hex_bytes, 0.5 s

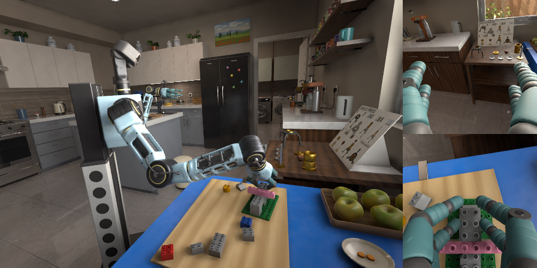R 217 351 651, 35 77 54, 84 0 -54, 15, tips 19 -16 131, 19 15 131, -19 21 132, -19 -20 132. L -170 15 1423, 97 19 -14, -16 14 -98, 112, tips 19 66 131, 19 -66 131, -19 -66 131, -19 66 131. Base. Camera 439, -1 23 97, 100 6 0

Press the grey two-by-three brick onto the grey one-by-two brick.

7D87FB8338078017F3DD98008008008008008008007ED7E68008167EB7FD7FC7F9800800800000800800800800800800800800800800800800800800800
